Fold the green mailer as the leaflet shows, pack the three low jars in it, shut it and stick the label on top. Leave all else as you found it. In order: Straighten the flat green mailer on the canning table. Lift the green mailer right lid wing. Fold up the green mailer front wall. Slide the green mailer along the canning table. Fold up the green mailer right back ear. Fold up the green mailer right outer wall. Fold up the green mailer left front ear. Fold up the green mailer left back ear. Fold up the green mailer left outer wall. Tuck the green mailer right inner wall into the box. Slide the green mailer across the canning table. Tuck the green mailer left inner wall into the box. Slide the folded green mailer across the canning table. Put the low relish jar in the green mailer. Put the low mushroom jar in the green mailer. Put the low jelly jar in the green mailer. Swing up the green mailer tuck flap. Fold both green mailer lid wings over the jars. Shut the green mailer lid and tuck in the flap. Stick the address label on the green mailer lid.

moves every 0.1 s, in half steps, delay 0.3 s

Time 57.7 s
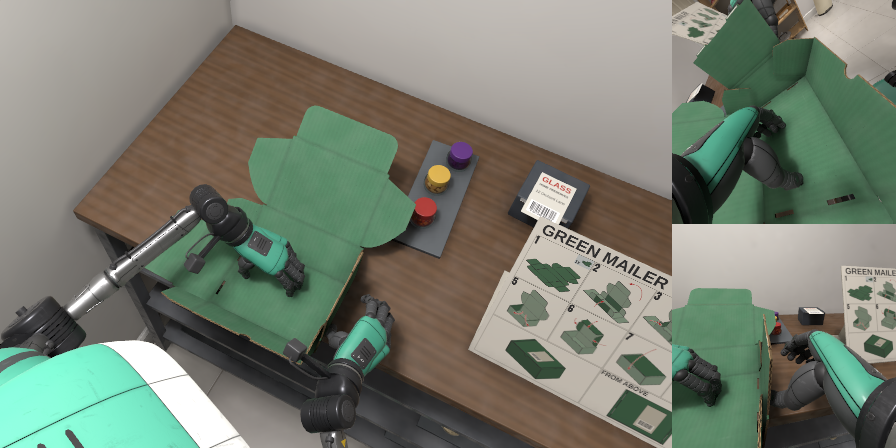C558 R520759363484572568577467554060t515510624i521585625m504585625r487586621l472588609e530761238 L482781386500600500406500535079t515499624i521407625m504405625r487406621l473406608e399744345

R472510523500492500500e501502518 Lm499495501
R479508517500496500500 Lt499500501
R497504507t506496500
R517498492501504498500 Lt499499501m499495502
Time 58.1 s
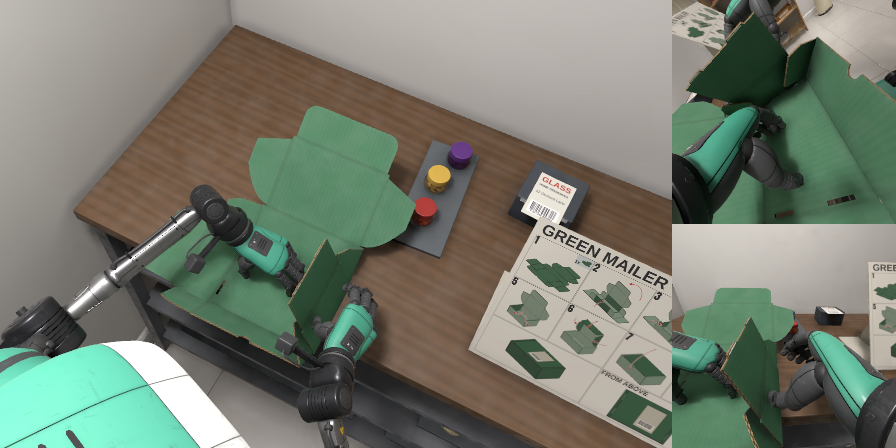C558 R512760368475572565571468563060t513510624i521585625m504585625r487586621l472588609e531761243 L483781386500600500406500535079t515500624i521407625m504406625r487406621l473406608e399745345

R536496479502512496500t507496501
R548496466502518496500
R553502458501520494500
R552510451502524490500t500498500e494492445
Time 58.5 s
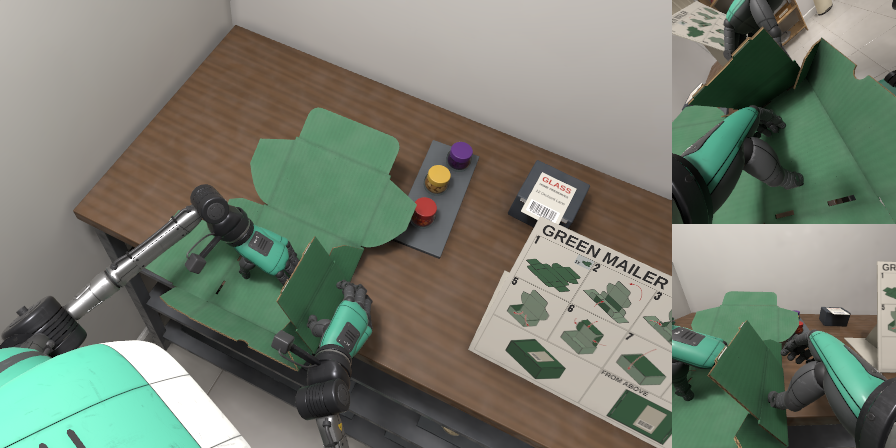C558 R512760368475572565570467563061t515509624i521585625m504585625r487586621l472588609e532761243 L483781386500600500406500535079t515500625i521407625m504406625r487406621l473406608e399745345

R544512445500524489500t499499500e485490439
R530510437500522489500t498501499e478490436 Lt499500499m500496501
R517510431500522489500t497502499e473486431
R508510427500520491500
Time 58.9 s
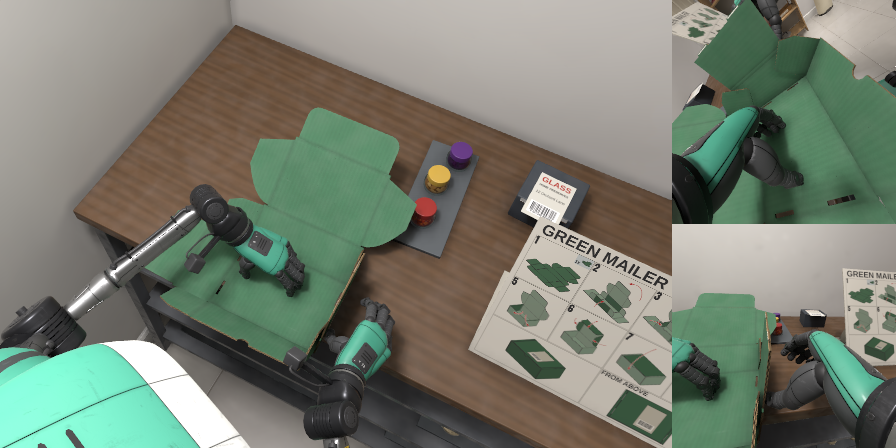C558 R523760359488572569576463553064t519506625i521585625m504585625r487586621l472588609e531760233 L483780386500600500406500535078t515500625i521407625m504406626r487406621l473406608e399745345

R503504443499514493500t498501500
R503502473 Lm499497501
R504502495499504497500
hold
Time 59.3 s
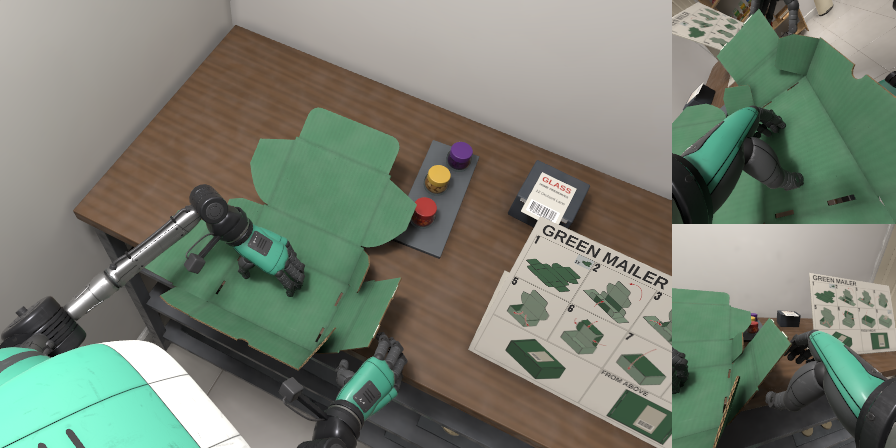C558 R527762343504572570581457540063t516507624i521585625m504585625r487586621l472588609e525756216 L483781386500600500406500534079t515500624i521407625m504405625r487406621l473406608e399745345

Lt498499501
Lm499497501
Lm499498501
hold
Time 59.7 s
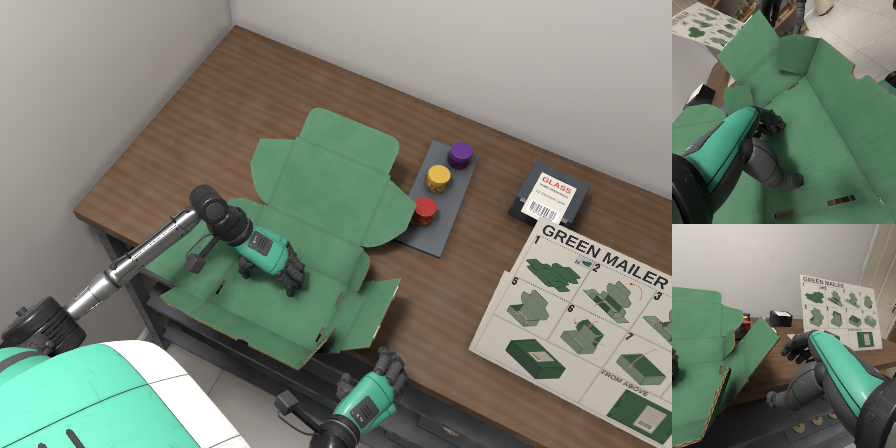C558 R528763340507572569581455538062t515508624i521585625m504585625r487586621l472588609e524755215 L483781386500600500406500535079t515500624i521407625m504406625r487406621l473406608e399745345

hold
R501502503
hold
hold
Lm500498501
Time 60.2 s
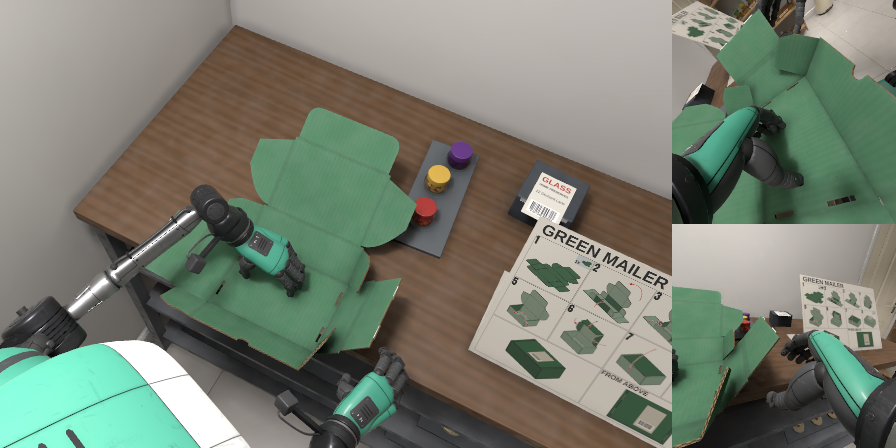C558 R528763340507572569581455538062t515508624i521585625m504585625r487586621l472588609e524755215 L483781386500600500406500535079t515500625i521407625m504406625r487406621l473406608e399745345

R506502507496498498500t500498500i500503500m500503500r500503500l500503499 L496524500t498501500i500497500m500495501r500497500l499496499
R531494520481492489500t500493500i500508500m500508500r500508500l500507498 L496508500t498502500
R555484533465484480500t500493500l500507498 L493490497497498501500i500498500m500495501
R558468537460476478500 L481470487497494492500t500502500l500499500
R549456533459472480500 L462452477497490483500t501501500m500501500
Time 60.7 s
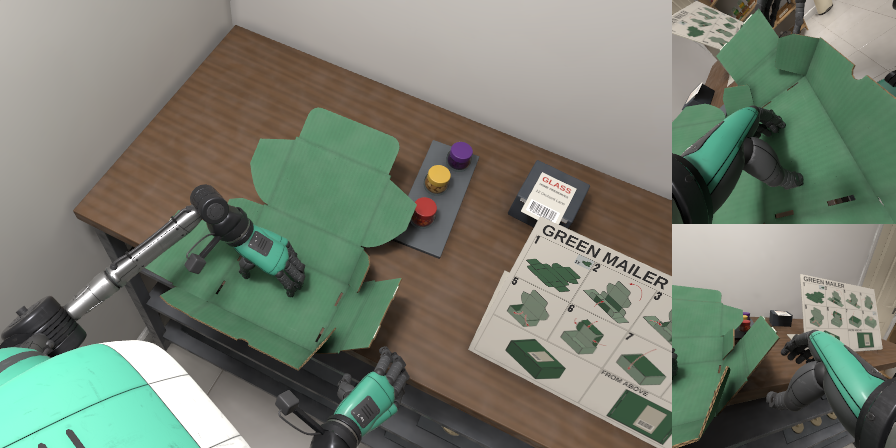C558 R530762341508575565579455542068t515505624i521589625m504588625r487589621l472591609e527756217 L482780386499600500406499534081t514500625i521404625m503404625r487404621l472404606e399745345

R533446530461468485500 L436448463497484472500m500503499
R518440530464462488500e579472589 L416448452496478463500t501500500e389512410
R502440529466458492500 L407450444496474459500e387508380
R492444529467456494500 L408454442495474456500e403506359
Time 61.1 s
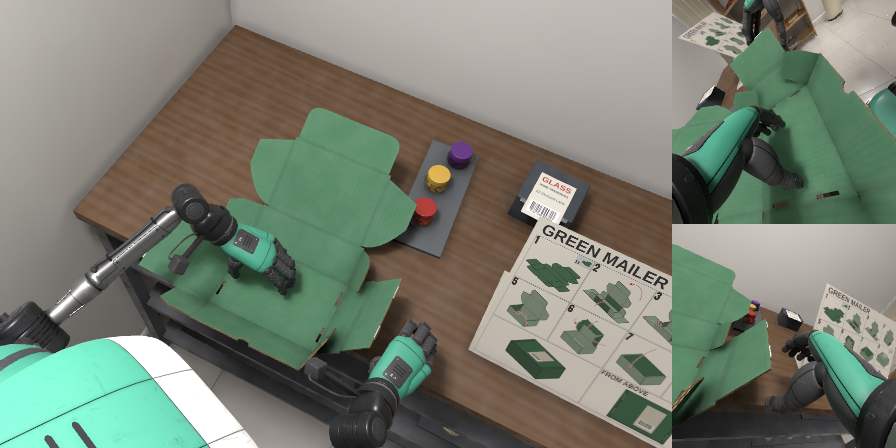C558 R541755348509590542561462569077t515501624i521593625m504593625r487594621l472595607e544754234 L475772381511599499404511527084t514503625i521404625m504403626r487404621l472404606e386746339

R480450531472454499500 L409464443496474455500e434508338
R469460530475452502500 L410480447494474454500e473514324
R458472530479450504500 L416510458494474454500
R451484533483448503500 L426542474497474453500
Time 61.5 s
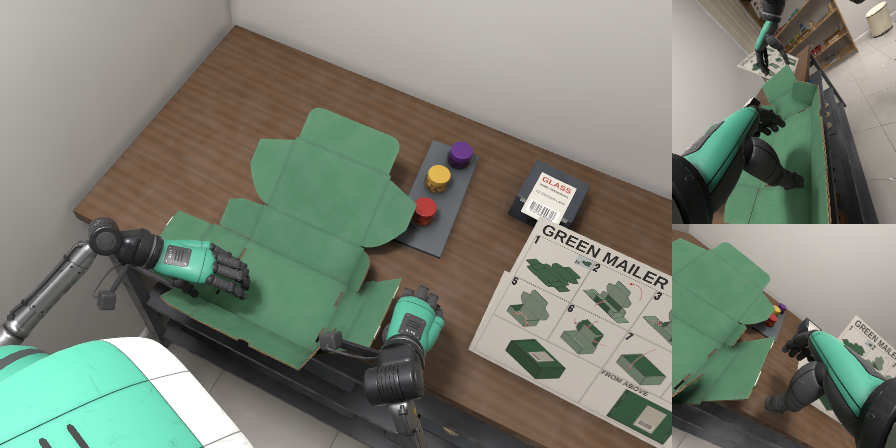C558 R540744353505597524537476590077t515501624i521593625m504593625r487594621l472595607e554749249 L459762370539592501408538511083t515502625i521404625m504404625r487404621l472404607e369747318

R447500536485448504500 L443570497499476452500
R444516537489448506500 L459582515499478454500
R441534540491446505500 L480558515498486471500
R439546539494446504500 L496524505
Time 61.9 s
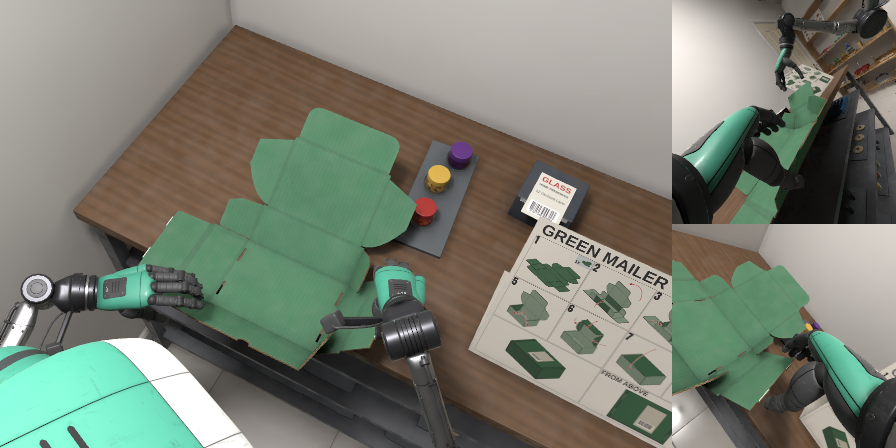C558 R529739360497600507495493600077t515501624i521593625m504593625r487594621l472595607e558742268 L443767363570570511430571492083t515502625i521404625m504404625r487404621l472404607e374751279

R436556537498446504500 L500504500500500500500
R434568536501448503500
R434576536502448501500
R434580536503448497500
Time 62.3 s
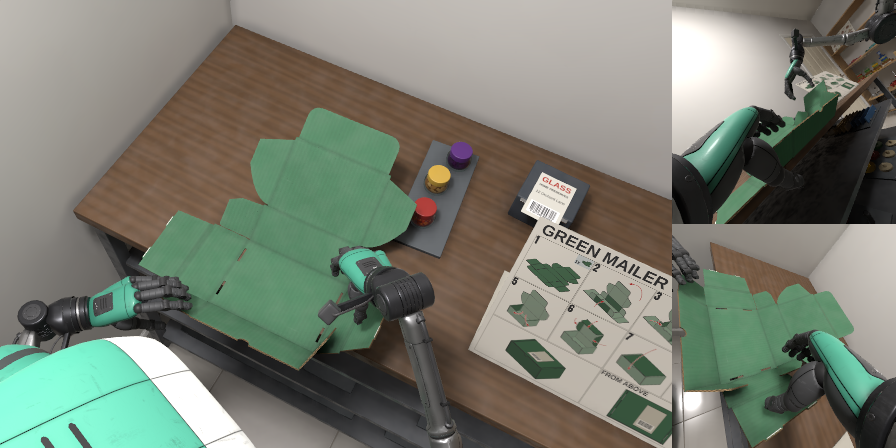C558 R517746367494600499461498592077t515501624i521593625m504593625r487594621l472595607e555741275 L441775365578560515441580487083t515502625i521404625m504404625r487404621l472404607e381754277

R435578533502450495500
R440574526503456493500
R456564516505470493500 L501500498
R475554507504482495500
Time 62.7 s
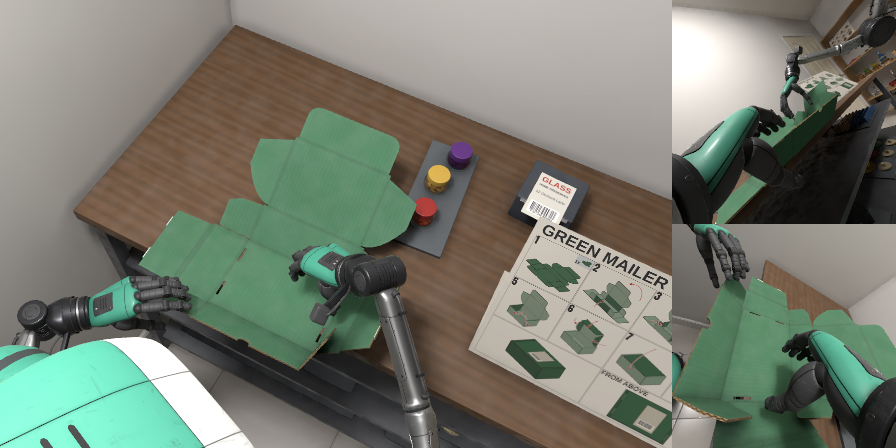C558 R501764375496600497425499566077t515501624i521593625m504593625r487594621l472595607e546742286 L440775365578561515441579488083t515502625i521404625m504404625r487404621l472404607e380754277

R488544501
R497534501
R500528500500500500500
R501524498
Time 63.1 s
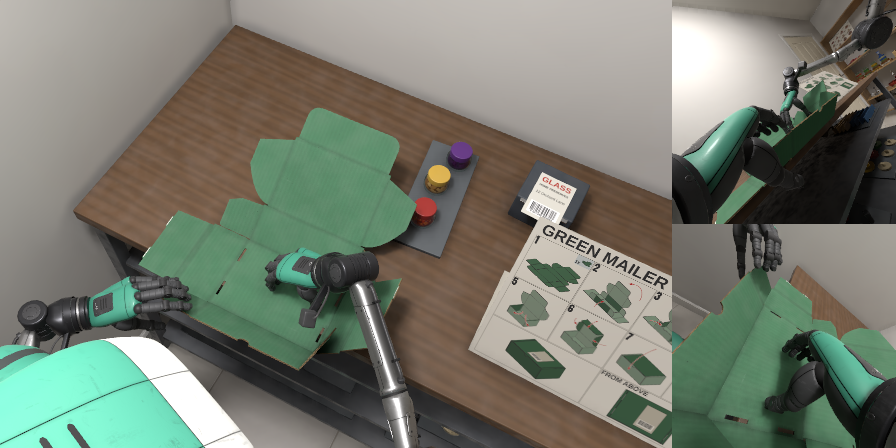C558 R495774378500600499415501553077t515501624i521593625m504593625r487594621l472595607e541742289 L441775365578561515441579488083t515502625i521404625m504404625r487404621l472404607e380754277

R502524496
Rm499502501
hold
Rm499503502
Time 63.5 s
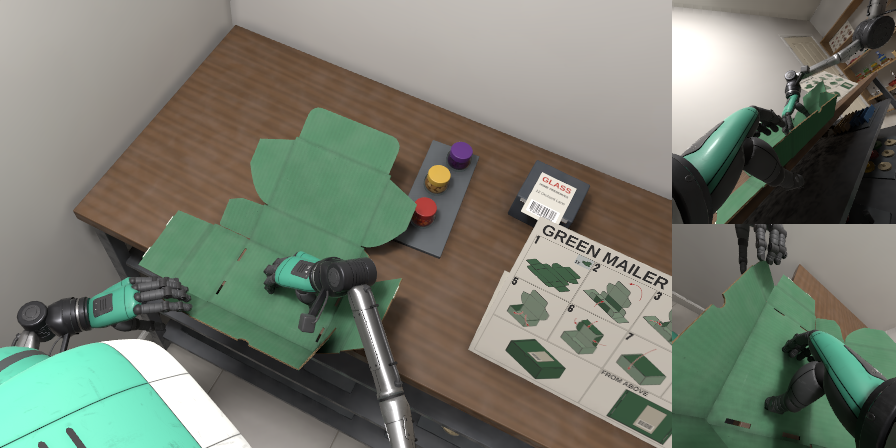C558 R495777378500600501415500553077t515500624i521593625m504592624r487594621l472595607e540743288 L440774365578561515441579488083t515502625i521404625m504404625r487404621l472404607e381754277

Rm499504502
R503524497
L500500504
Rt501502501m499505502 L502500505
L502500505
Rm500506502
hold
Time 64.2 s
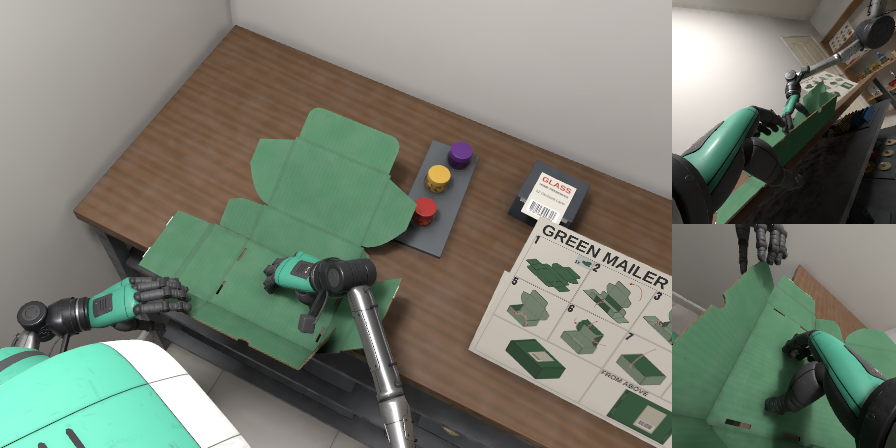C558 R494777378500600501415499553078t515499624i521593625m504591625r487594621l472595607e540743288 L440774365578561515441579488083t515502625i521404625m504404625r487404621l472404607e381754277

Rm499507502
R503526497
R503530497m499507502
Rm499508501
Rt501502500
Rm499509501
hold
Rm499509501
L504506515t500496500i500506500m500506500r500506500l500505502
Rm499510501 L513512534t500490500i500511500m500512500r500512500l500511503
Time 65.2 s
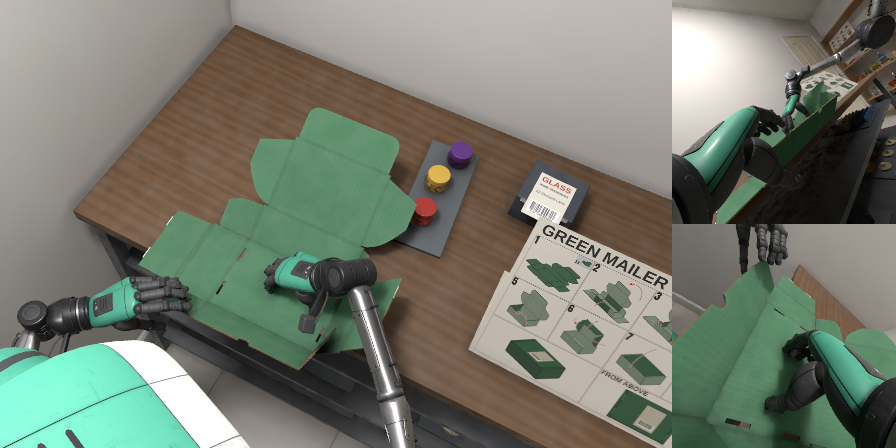C558 R495777378500600501415499553077t515500624i521593625m504592625r487594621l472595607e540743288 L441774365578561515441579488083t515502625i521404625m504404625r487404621l472404607e381754278

L519512546t500490500i500512500m500512500r500512500l500512502
L519504546t500490500i500512500m500512500r500512500l500510500
Rt501501500 L515494541500502500500t500490500i500505500m500505500r500505500
Rm498510501 L512484536i500505500m500505500r500505500l500501499
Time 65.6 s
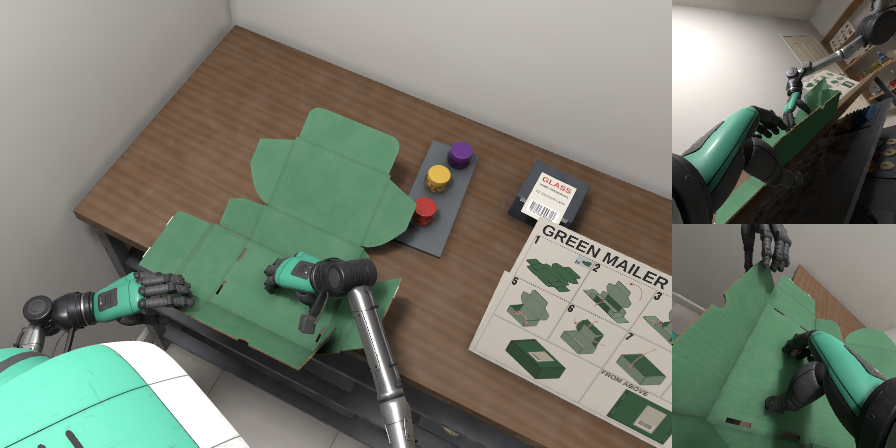C558 R495777378500600501415499553077t515501624i521593625m504592625r487594621l472595607e540743288 L443776370578561515441580488065t515494625i521414625m504414625r487414621l473415610e382756283

R501530498 L511478533500506500500i500504500r500502500
Rm498511501 L514480532500510500500t500501500i500502500
L518486534500514500500t500497499i500502500r500503500l500503500
L521492536500518500500t500498500i500499500r500501500l500500501
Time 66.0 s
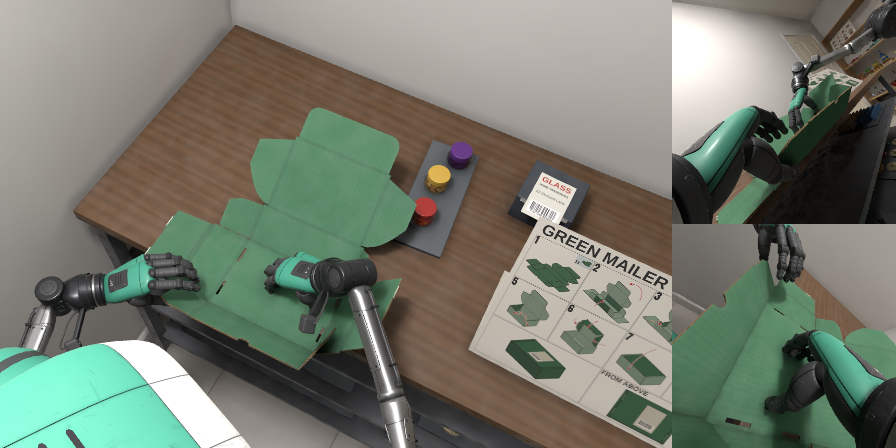C558 R495777378500600501415499553077t515500624i521593625m504592625r487594621l472595607e540743288 L446773378578561513440580490049t515485625i521422625m504422625r487421621l473420609e382758292

L526494535500524500500t499498500l500499500
Rm498512501 L532496532500526500500t498499500i500499500r500499500
L535498524499526502500
L537498516499526502500
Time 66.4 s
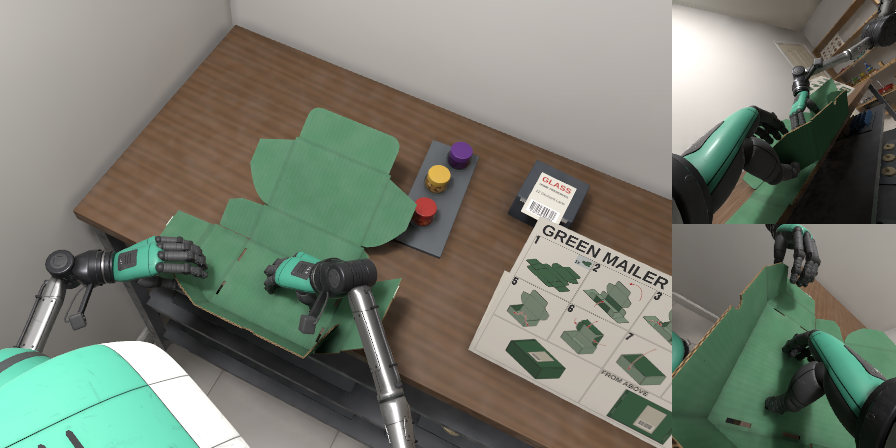C558 R495777378500600501415499553077t515500624i521593625m504592625r487594621l472595607e540743288 L450770384580560502440580498047t516485625i521422625m504422625r487423622l472420610e383757305

Rm499512501 L537496510500528500500
Rt502501501 L537494501500526500500
L534490493500524500500t498498499
L527488483500522500500
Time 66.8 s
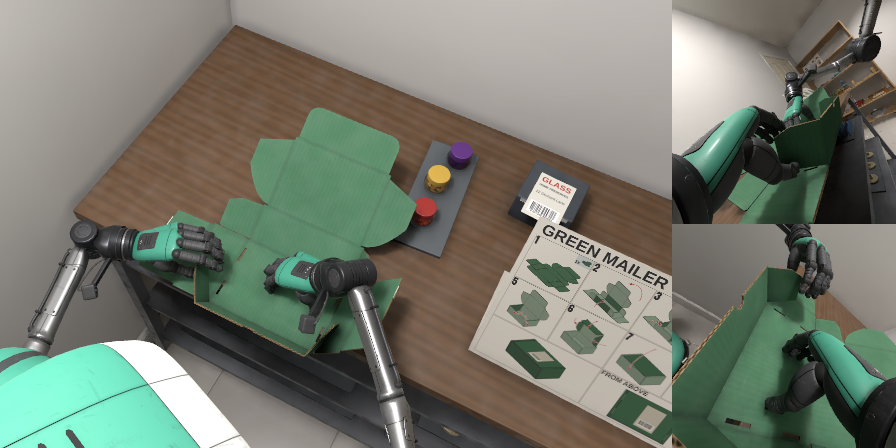C558 R495777378500600501415499553079t515500624i521593625m504595625r487594621l472595607e540743288 L457770386578561486440579510047t515485625i521422625m504422625r487422621l472420609e387756320

Rm499509501 L520488478500516500500
L517488472500512500500t500498500e495500498
Rt500503500i500498500m500502501 L514492469500508500500
Rt500507500i500496500m500498500 L514496469498506499500
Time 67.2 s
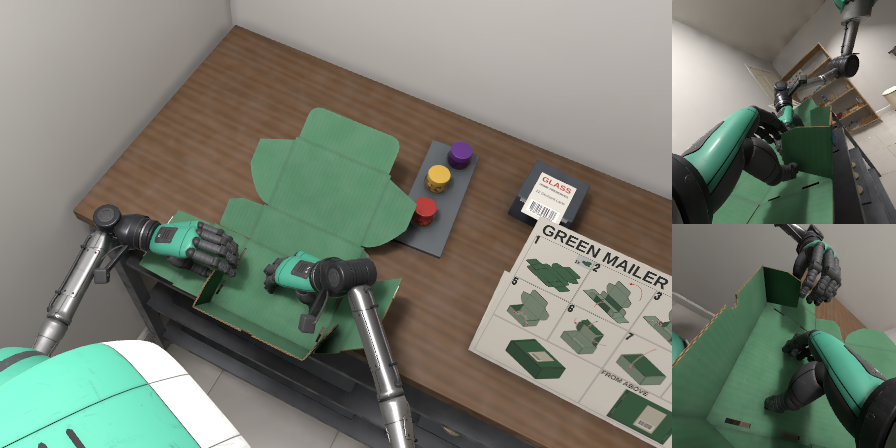C558 R495777378500600501415499553079t515500625i521593625m504595625r487594621l472595607e540743288 L463767382575561474442579520047t513484624i521422625m504422625r487422621l472420609e390755325

L512502468t502499501
Rm500497501 L512508468
Rt500506501i500500501m500498501 L509512469
Rt500505501 L506512476500500500500t503499500
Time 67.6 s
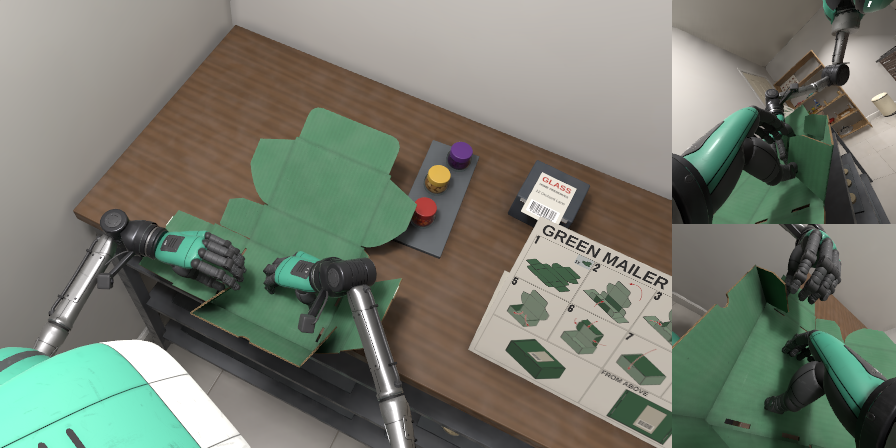C558 R494777378500600501415499553078t515499624i521591625m504594624r487594621l472595607e540743288 L465765376574561471443579522046t513484624i521422625m504422625r487422621l472420609e388755323

Rt500504501i500501500m500499501 L499506493t503500500
L491494516
Rt500503500 L478488534500496500500
L468486543500492500500t501501500
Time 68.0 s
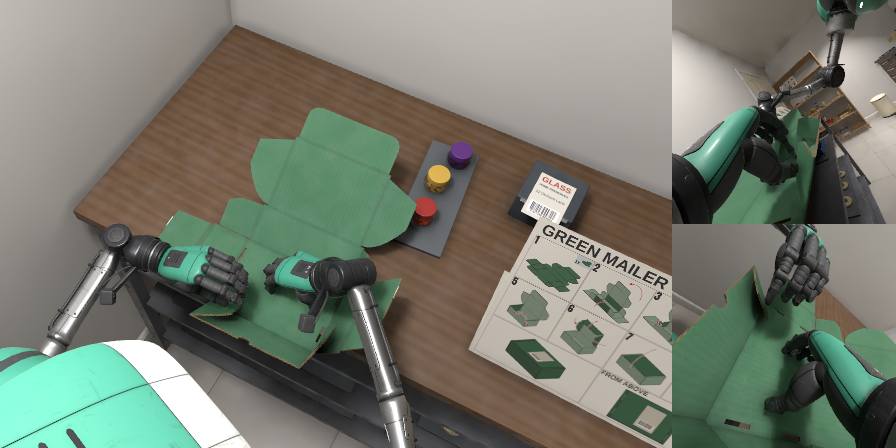C558 R494777378500600501415499553078t515499624i521591626m504594625r487594621l472595607e540743288 L467767369574561471444579522046t514483625i521422625m504422625r487422621l472420609e387757317

Rt500503500 L456490540498484499500
Ri500502500 L446494529497476501500t500501500
Rt500503501 L435496509499470502500t499501500
L426490485500468500500
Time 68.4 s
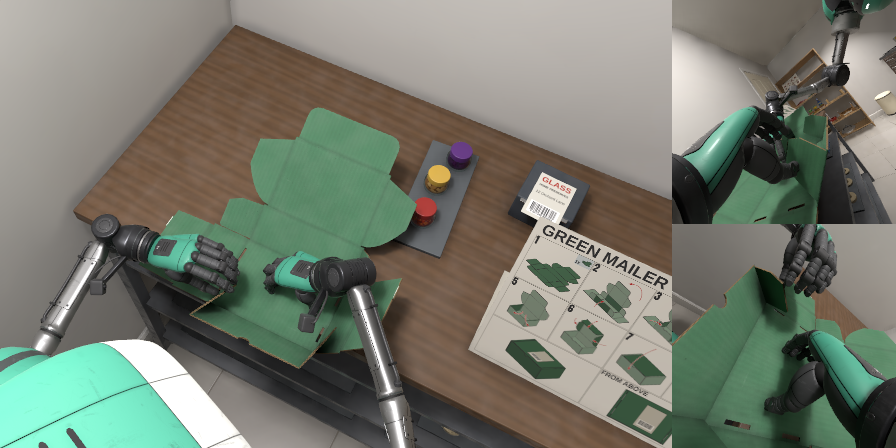C558 R494777378500600501415499553078t515499624i521591625m504594624r487594621l472595607e540743288 L460764377576560476442580518046t516483625i521422625m504422625r487422621l472419609e385755319

Rt500502501 L438488477500476500500
Rt500502500 L471494487500488500500
hold
hold
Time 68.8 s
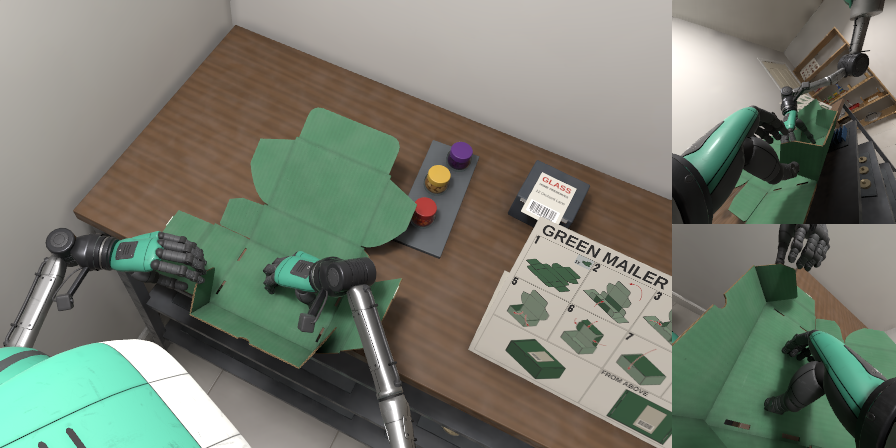C558 R494777378500600501415499553078t515499624i521591625m504594625r487594621l472595607e540743289 L446762375579561492439579506047t515484625i521422625m504422625r487422621l472419609e377755304

hold
hold
L498492525486484507500t500497500i500503500m500503500r500503500l500503500
L496484549474466515500t500495500i500505500m500505500r500505500l500505500e478488495
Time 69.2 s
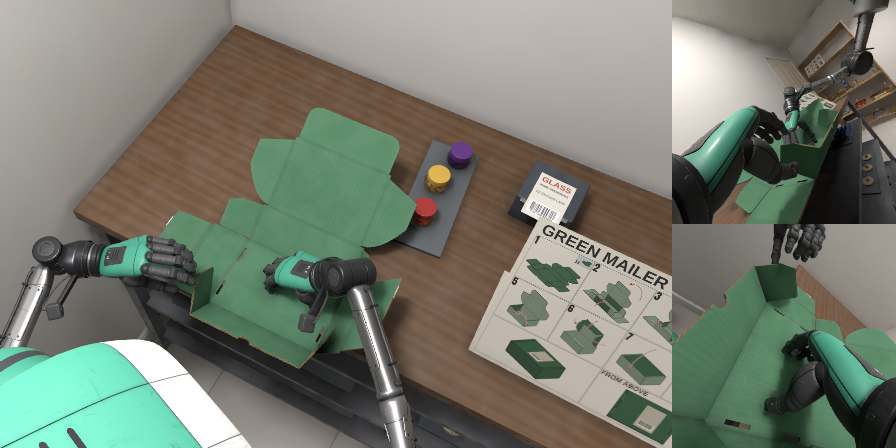C558 R494777378500600501415499553078t515499624i521591625m504594625r487594621l472595607e540743288 L445762375579561493439579505047t515484625i521422625m504422625r487422621l472419609e377755303

L498492558470458518500t500499500i500501500m501500500l500505500
L504506561470458519500t500492499i500504500m500502500
L508516560469456521500t500498500i500502500m500502500
L512520562469456521500t500495499i500504500m500502500
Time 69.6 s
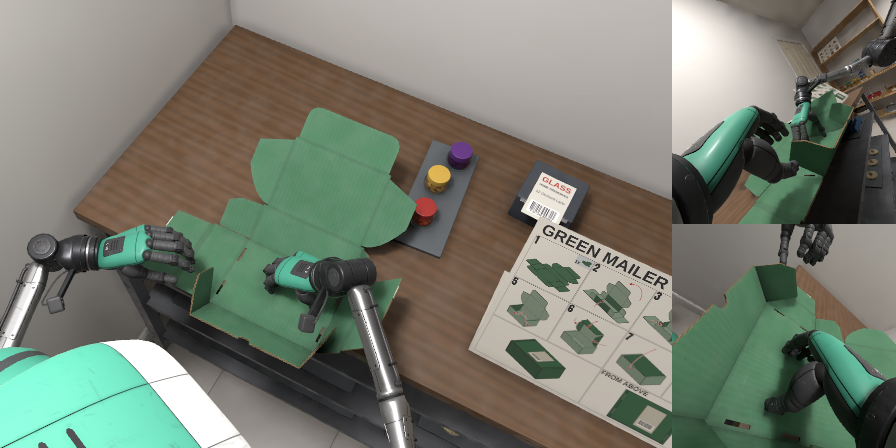C558 R494777378500600501415499553078t515499624i521591625m504594625r487594621l472595607e540743288 L444760383574567499434573482040t515481625i521426625m504426625r487426622l472424609e374753303

L513522560470456519500t500502500i500501500m500501500
L515522561471456520500
L515520559471456520500i500499500
L517520560471456520500e501488548
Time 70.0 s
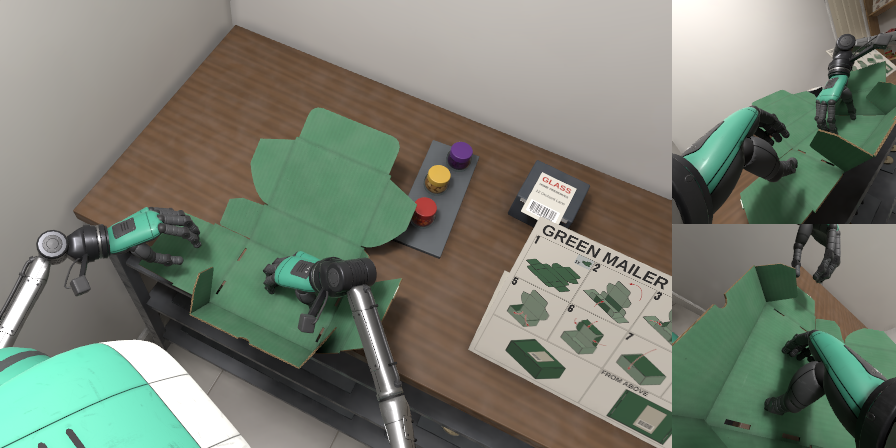C558 R494777378500600501415499553078t515499624i521591625m504594625r487594621l472595607e540743288 L446764395563578504436555446034t516477624i521429625m504427625r487427622l472425609e370750306

L515522561471458520500e520500553
L514522563471456522500e537508556
L511522564471456522500e549510557
L511522564471456520500
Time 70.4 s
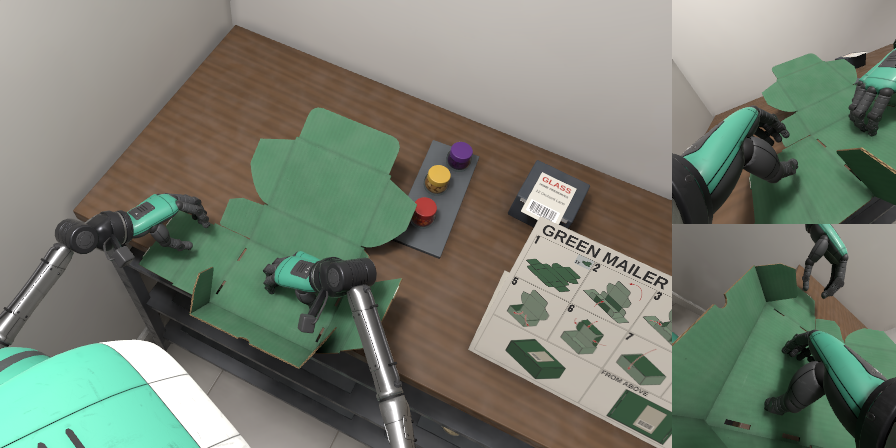C558 R494777378500600501415499553078t515499624i521591625m504594625r487594621l472595607e540743288 L448769408549587504451532419037t515479624i521428626m504427625r487427622l472425609e369748316

L517524560471456520500
L528526556471458520500
L544524544474464519500
L557520525478472516500
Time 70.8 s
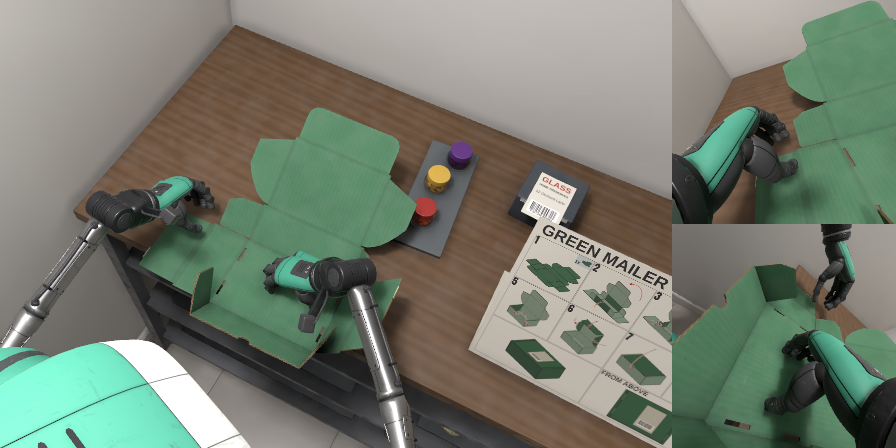C558 R494777378500600501415499553078t515499624i521591625m504594625r487594621l472595607e540743288 L449773419537593499473510404037t515479624i521428626m504427625r487427622l472425609e378749325

L555512505485484509500
L546504490494496499500
L529500484498504490500
L512496488497510481500
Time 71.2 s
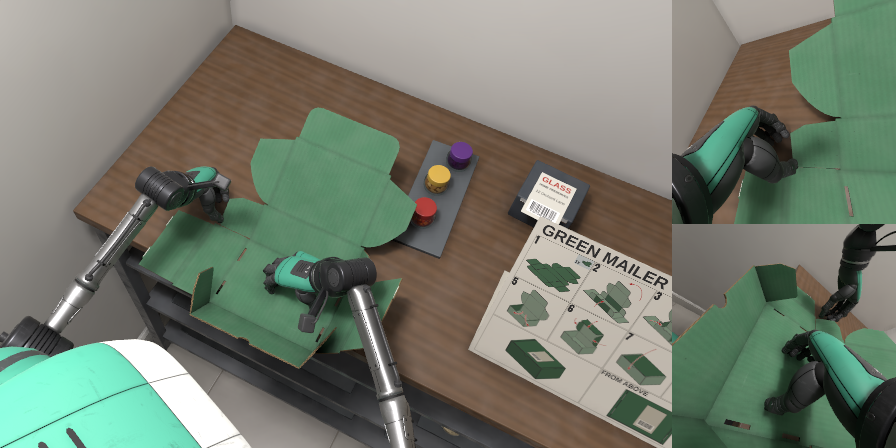C558 R494777378499600501415499553078t515499624i521591625m504594625r487594621l472595607e540743288 L460777425527596490498490401037t515479624i521428626m504427625r487427622l472425609e397749339

L497496492497516472500
L490496493498518469500
L485496494497518468500
L485494494497518468500
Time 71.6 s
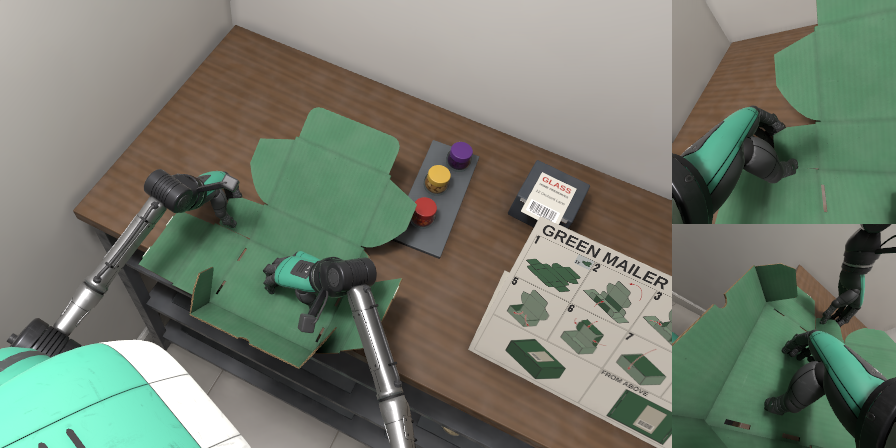C558 R494777378500600501415499553078t515499624i521591625m504594625r487594621l472595607e540743288 L464776422535593487492489401037t515479624i521427626m504427625r487427622l472425609e397750338

L485496494497518466500
L484496491497518466500
L480498485499516467500
L479500478500512470500
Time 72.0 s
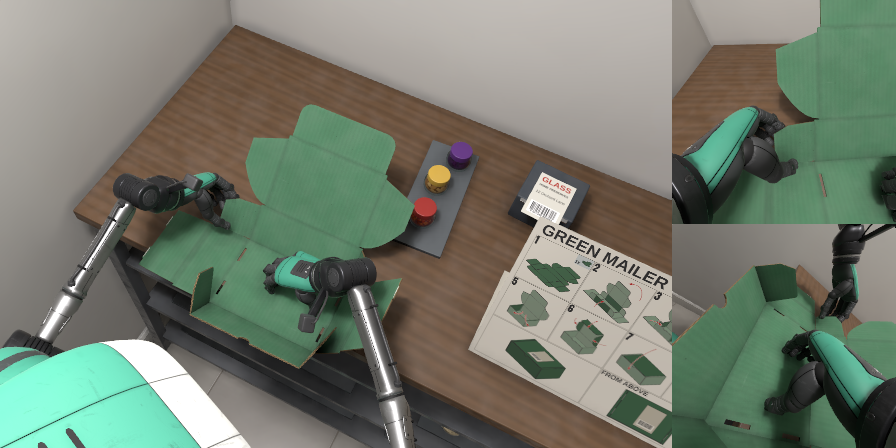C558 R494777378499600501415499553078t515499624i521591625m504594625r487594621l472595607e540743288 L461774419556580478474492404037t515479624i521427626m504427625r487427622l472425609e391751333

L480504471500510476500i500502499
L481506468500506485500
L484506467499504493500
L489506465499502497500i500503500
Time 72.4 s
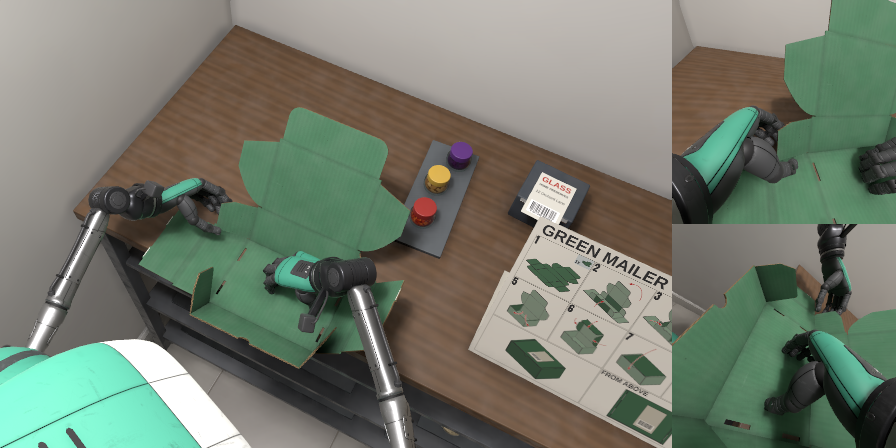C558 R494777378499600501415499553078t515499624i521591625m504594625r487594621l472595607e540743288 L458774415569567472465498407037t515479624i521426626m504427625r487427622l472425609e389753329

L496506463
L501504463
L507502464i500503500
L515500465
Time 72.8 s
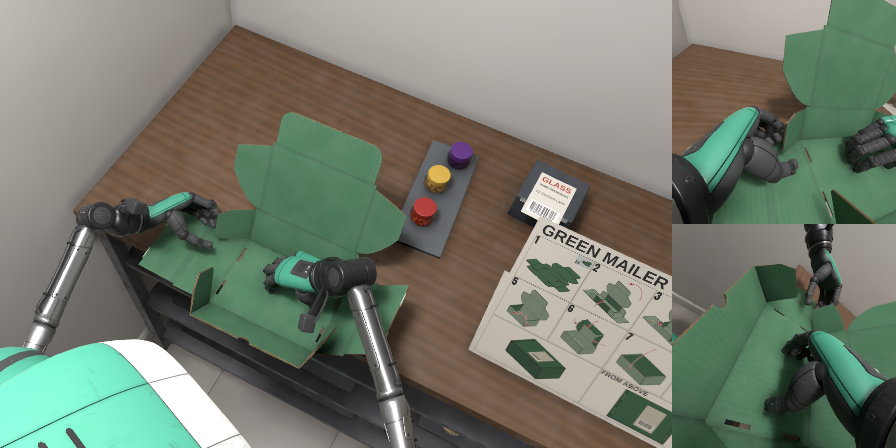C558 R494777378499600501415499553078t515499624i521591625m504594625r487594621l472595607e540743288 L455774407571564471462500407037t515479624i521427625m504427625r487427622l472425609e386755321

L523498468
L527498473
L533498480i500501500
L537498486
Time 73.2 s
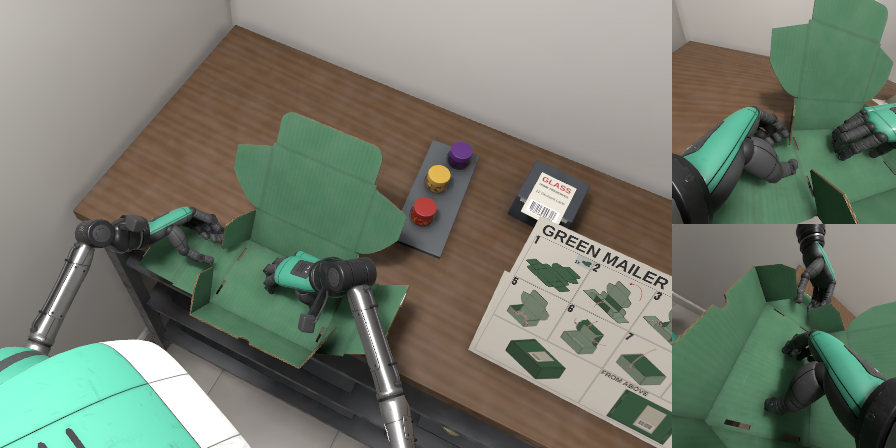C558 R494777378500600501415499553078t515499624i521591625m504594625r487594621l472595607e540743288 L458774398572564471462500407036t515479624i521429625m504427625r487427622l472425609e384757313

L537498495
L535496500i500499500
L521494507
L504490515
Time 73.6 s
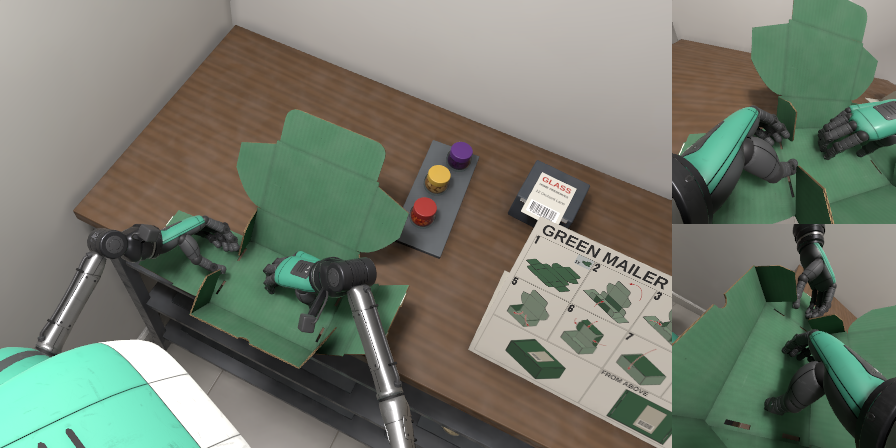C558 R494777378500600501415499553078t515499624i521591625m504594625r487594621l472595607e540743288 L465773395572564471462500407036t515479624i521429625m504427625r487427622l472425609e386758312

L482488527
L465484539
L464480552500498504500i500499500
L472476560500496511500
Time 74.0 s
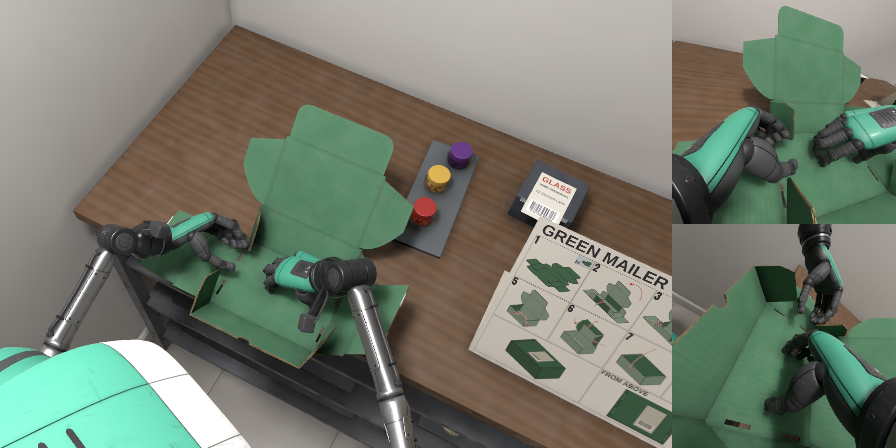C558 R494777378500600501415499553078t515499624i521591625m504594625r487594621l472595607e540743288 L467771396571563471462500407036t515479624i521429625m504427625r487427622l472425609e388758313

L482468566497492521500
L491464566498490525500
L496474544499492517500
hold
